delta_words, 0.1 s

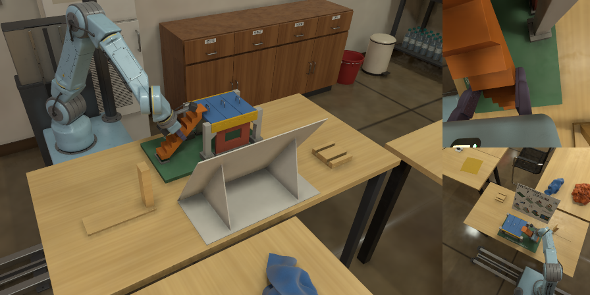R -117 705 997, 44 86 25, 50 0 -87, 50. Base. Camera 809, 1 60 80, 100 -2 0

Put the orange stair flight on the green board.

R down 2 tipaway 0 close 10
